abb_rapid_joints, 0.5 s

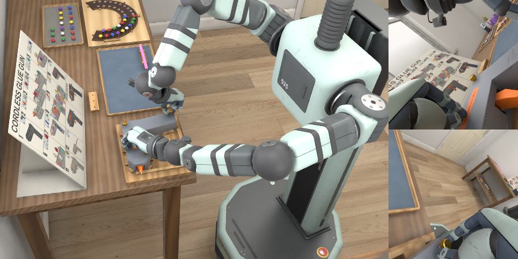R joints 124 5 26 91 60 -65 135, 411 -208 66, 1 0 -100, -96 -27 -1, 3, tips 14 28 105, 13 50 106, 6 37 54, -8 36 47. L joints 96 11 53 81 -11 5 -77, 569 -130 62, 25 -45 -86, -40 76 -51, 0, tips 11 -40 102, 18 -40 105, 3 -43 106, -11 -42 102. Torso joints 665. Base. Camera 834 740 1096, -32 -60 -73, -90 43 4
T_ROB_R: MoveAbsJ [124.3,5.1,26.4,91.3,59.6,-64.5,135.1], vmax, fine, tool0;
T_ROB_R: g_MoveTo 2.9;
T_ROB_R: Set_thumb [13.7,28.1,104.5];
T_ROB_R: Set_index [13.2,50.0,105.6];
T_ROB_R: Set_middle [5.7,37.2,53.9];
T_ROB_R: Set_ring [-8.4,36.4,46.6];
T_ROB_L: MoveAbsJ [96.1,11.0,53.2,81.5,-11.1,5.2,-76.7], vmax, fine, tool0;
T_ROB_L: g_MoveTo 0.0;
T_ROB_L: Set_thumb [10.6,-40.5,102.0];
T_ROB_L: Set_index [18.2,-39.9,104.7];
T_ROB_L: Set_middle [2.6,-43.0,105.5];
T_ROB_L: Set_ring [-10.5,-41.8,101.7];
Set_torso [665.0];
Set_base [0.0,0.0,0.0];

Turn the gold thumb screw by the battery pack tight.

T_ROB_R: MoveAbsJ [124.1,4.9,26.1,91.0,59.5,-64.6,134.9], vmax, fine, tool0;
T_ROB_R: g_MoveTo 80.6;
T_ROB_R: Set_thumb [12.8,-9.7,103.8];
T_ROB_R: Set_index [20.0,89.0,104.8];
T_ROB_R: Set_middle [5.8,89.0,105.4];
T_ROB_R: Set_ring [-8.3,34.3,54.9];
T_ROB_L: MoveAbsJ [95.2,10.4,52.8,80.5,-10.6,4.6,-76.6], vmax, fine, tool0;
T_ROB_L: g_MoveTo 0.4;
T_ROB_L: Set_thumb [12.8,-41.1,101.7];
T_ROB_L: Set_index [17.9,-36.3,103.8];
T_ROB_L: Set_middle [3.0,-38.7,104.3];
